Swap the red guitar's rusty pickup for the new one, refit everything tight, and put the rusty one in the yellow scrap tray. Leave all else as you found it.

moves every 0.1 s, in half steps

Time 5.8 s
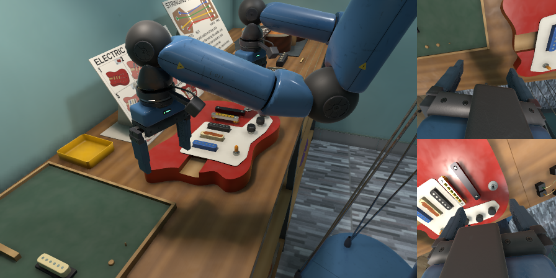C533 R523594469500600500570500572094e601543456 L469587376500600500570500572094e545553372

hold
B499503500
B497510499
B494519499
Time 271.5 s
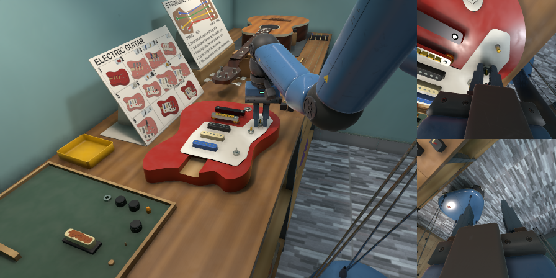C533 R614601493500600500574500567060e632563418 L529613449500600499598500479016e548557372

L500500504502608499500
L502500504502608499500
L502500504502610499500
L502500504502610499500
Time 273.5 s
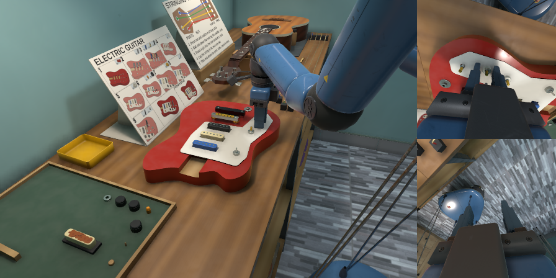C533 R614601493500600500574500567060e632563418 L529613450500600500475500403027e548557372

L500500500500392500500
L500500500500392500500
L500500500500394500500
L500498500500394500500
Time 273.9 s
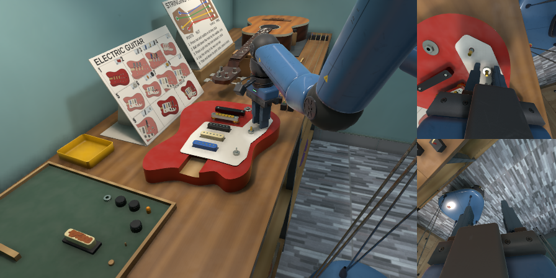C533 R614601493500600500574500567060e632563418 L529613450500600500545500411027e548557372

L500498500499392498500
L500500500499392498500
L499500498500392500500
L500500500500392500500
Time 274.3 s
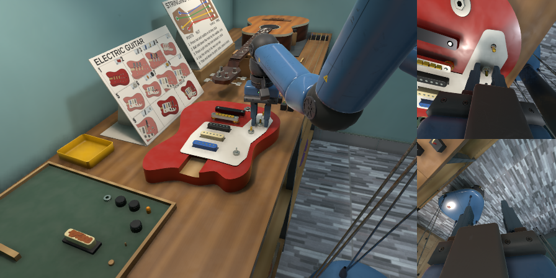C533 R614601493500600500574500567060e632563418 L529613450500600500599500483027e548557372

L502500499500400500500
L502500499500438500500
hold
hold
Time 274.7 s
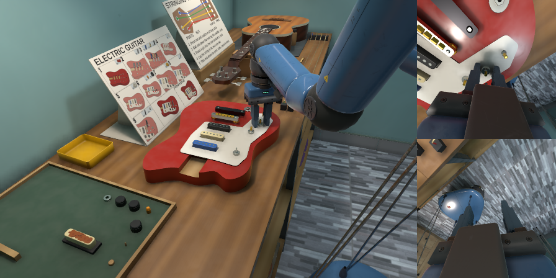C533 R614601493500600500574500567060e632563418 L529613450500600500598500521027e548557372

L500498500500500500473
hold
hold
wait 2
L500500500
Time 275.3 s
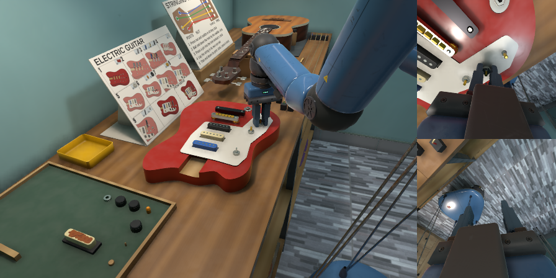C533 R614601493500600500574500567060e632563418 L529613450500600500598500521017e548557372

L500500500500508500500
L500500500500542500500
L500500500500578500500
L500500500500596500500
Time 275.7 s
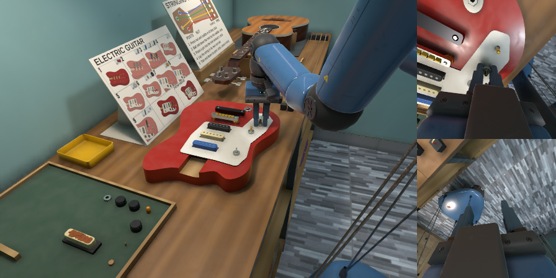C533 R614601493500600500574500567060e632563418 L529613450500600500598500480016e548557372

L500500500500598500500
L500500500500598500500
L500500500500600500500
L498500501500600500500
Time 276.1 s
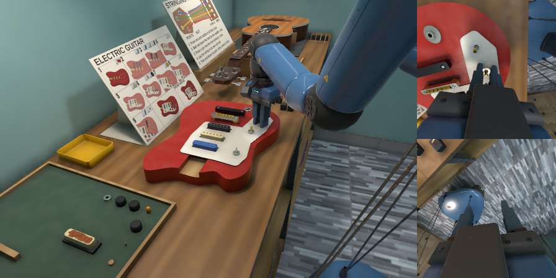C533 R614601493500600500574500567060e632563418 L529613450500600500565500424016e548557372

L498500501500598500500
L498500501500598500500
L498500501503600501500
L499500503503600501500
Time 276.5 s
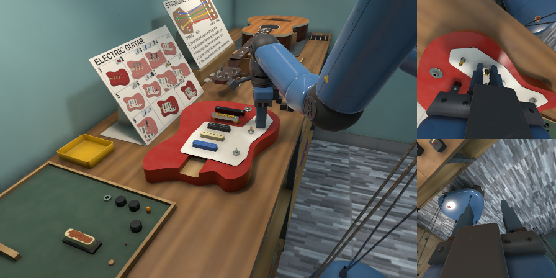C533 R614601493500600500574500567060e632563418 L529613449500600500495500400016e548557372

L501500502500600500500
L501500502500600500500
L501500502500594500500
L501500502500558500500
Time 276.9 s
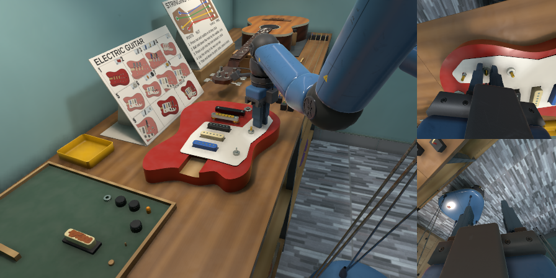C533 R614601493500600500574500567060e632563418 L529613449500600499425499433017e548557372

L500500500502520499500
hold
hold
L500500500500520500500
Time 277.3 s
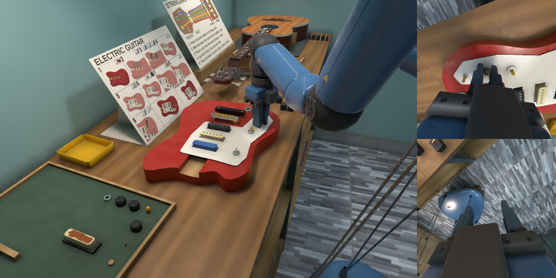C533 R614601493500600500574500567060e632563418 L529613450500600500423500436016e548557372

L502500499500538500500
L502500499500528500500
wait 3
L500500500500500500514
L500500500500500500511
hold
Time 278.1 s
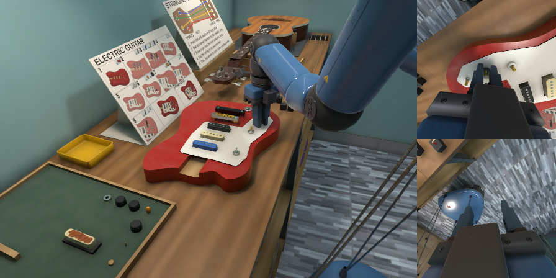C533 R614601493500600500574500567060e632563418 L529613449500600500412500452016e548557372

hold
hold
hold
L500498500500492500500
